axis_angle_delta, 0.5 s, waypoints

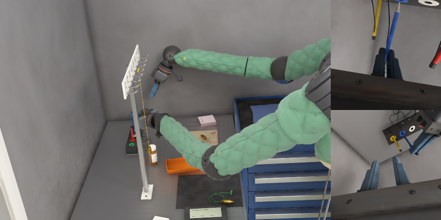R 1036 -334 189, 40 35 -85, -35 91 21, 28. L 1073 -212 128, 98 -19 -9, 19 98 0, 6. Base. Camera -105 1232 1055, 51 -74 -44, -85 -52 -10

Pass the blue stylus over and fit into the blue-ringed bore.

right position: 0.0 0.0 0.0
left position: 0.0 0.0 -1.3; rotation: -0.21 0.97 0.10 0.1; gripper: 0.0
